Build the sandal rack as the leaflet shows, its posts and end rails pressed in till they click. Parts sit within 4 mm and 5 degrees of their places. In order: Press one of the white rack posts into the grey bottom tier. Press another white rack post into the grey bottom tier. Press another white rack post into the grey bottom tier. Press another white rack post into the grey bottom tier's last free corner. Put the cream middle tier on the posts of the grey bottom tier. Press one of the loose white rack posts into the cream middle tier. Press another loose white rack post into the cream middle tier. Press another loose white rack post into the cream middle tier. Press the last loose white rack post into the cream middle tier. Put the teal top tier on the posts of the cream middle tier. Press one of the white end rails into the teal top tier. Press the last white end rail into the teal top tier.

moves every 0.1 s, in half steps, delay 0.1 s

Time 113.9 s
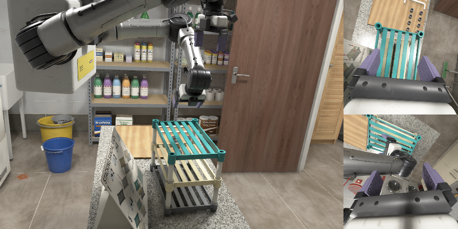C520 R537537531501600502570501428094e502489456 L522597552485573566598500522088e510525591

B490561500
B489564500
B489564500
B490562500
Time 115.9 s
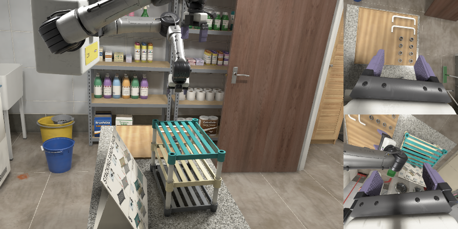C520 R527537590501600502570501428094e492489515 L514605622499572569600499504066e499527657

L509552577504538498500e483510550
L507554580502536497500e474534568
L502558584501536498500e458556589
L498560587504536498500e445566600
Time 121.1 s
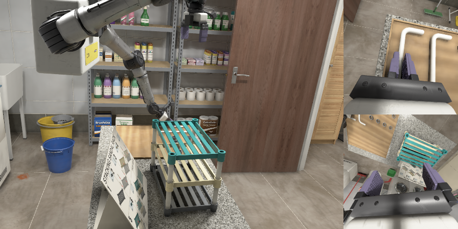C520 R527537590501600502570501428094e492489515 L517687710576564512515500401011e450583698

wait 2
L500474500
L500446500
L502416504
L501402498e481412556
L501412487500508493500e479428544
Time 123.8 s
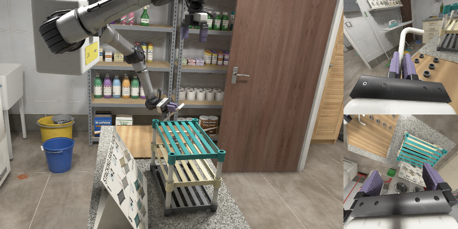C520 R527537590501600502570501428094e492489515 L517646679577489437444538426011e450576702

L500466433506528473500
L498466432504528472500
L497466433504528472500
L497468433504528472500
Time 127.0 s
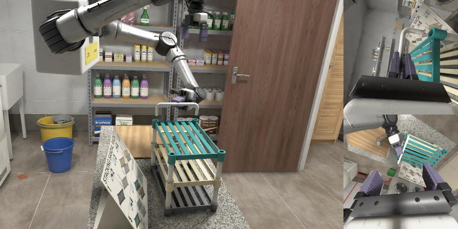C520 R527537590501600502570501428094e492488515 L512608582439500421500600500011e496551659

L496528502
L499526502
L500524500
L498522499
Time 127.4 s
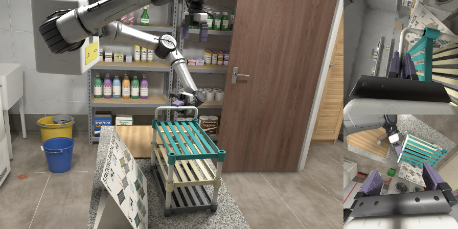C520 R527537590501600502570501428094e492488515 L511613582439500421500600500011e496556657

L500524500
L502522501
L502512501501500498500
hold
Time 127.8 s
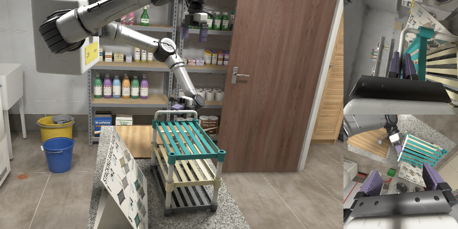C520 R527537590501600502570501428094e492488515 L511617582439499421500600499011e495559655

hold
L501504503
L501502503503498499520
L502500501
hold
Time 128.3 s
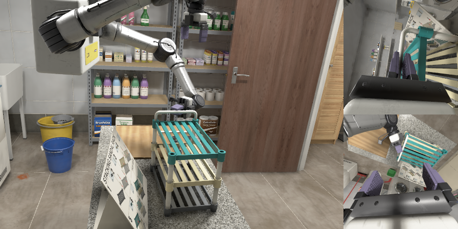C520 R527537590501600502570501428094e492489515 L511617582439499421500600499011e495559655

hold
hold
hold
L500500504
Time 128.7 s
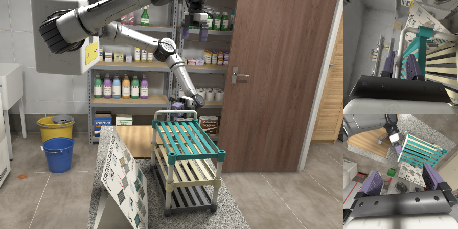C520 R527537590501600502570501428094e492488515 L511617582439500421500600500031e495559655

L496500523e501490510
L493498544500500500540e497484526
L498484563500492500540e491474552
L507468576500486500540
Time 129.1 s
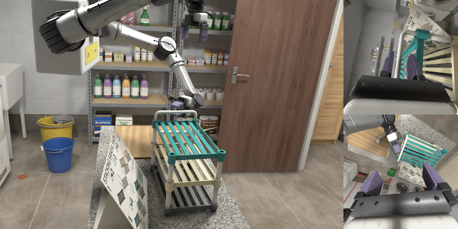C520 R527537590501600502570501428094e492489515 L510617587439500420501600500031e495557658

L517454582500480500540
L524446579500476500540
L527444578500474500540
L528444576500474500532
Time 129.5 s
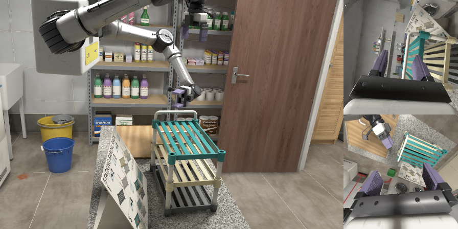C520 R527537590501600502570501428094e492489515 L513608603451500413501600500062e490548675

L526444575499476502500
L524448570499478502500
L519460555500482500500
L513474538500488500500
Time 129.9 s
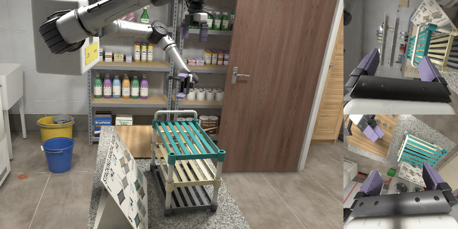C520 R527537590501600502570501428094e492489515 L518597619468500405500600500094e481540689

L506486517498494499500
L501496505
hold
hold
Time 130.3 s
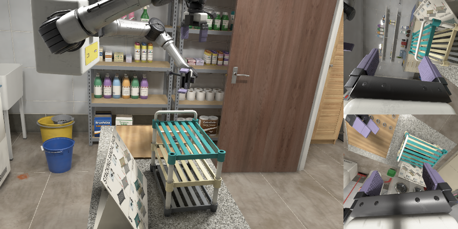C520 R527537590501600502570501428094e492489515 L520593624474500404501600500094e478537693

hold
B500500501
B500504507
B498511519
B496521533
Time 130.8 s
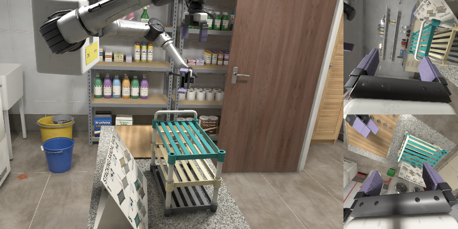C520 R527537592501600502570501429094e493489516 L520593626475500403501600499094e477537694

B496529546
B497537557
B497542565
B498547571
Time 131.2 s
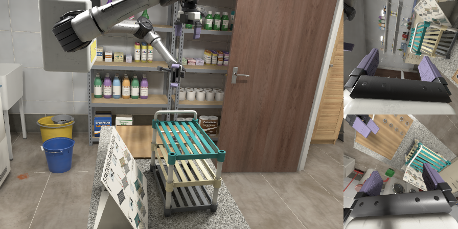C520 R520537624500600502580501440094e497489540 L508593656489500401501600500094e459537715

B501549575
B504549576
B506548574
B509544570
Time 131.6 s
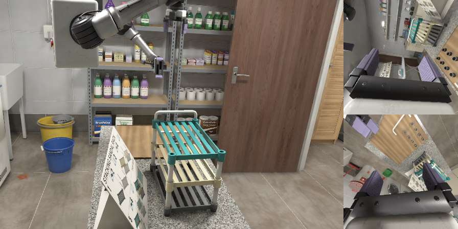C520 R505537671500600502591501459094e501489583 L486593700511500401501600500094e425537745

B510539562
B509532553
B509525542
B507516529
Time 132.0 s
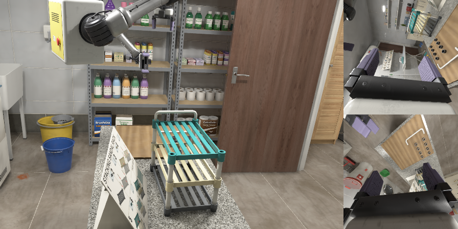C520 R489537706499600502597501476094e500489620 L465593731529500404501600500094e395537766

B503508514
hold
hold
hold
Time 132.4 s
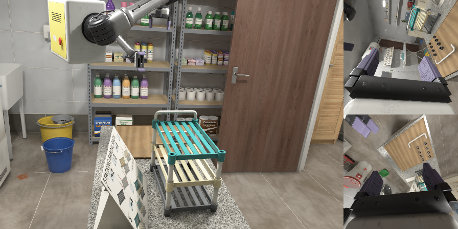C520 R485537713499600502598501480094e499489631 L460593737532500405501600500094e386537771

hold
hold
R500506500 L500506500
R500518500e500518500 L500518500e500518500
R500536500e500536500 L500536500e500536500
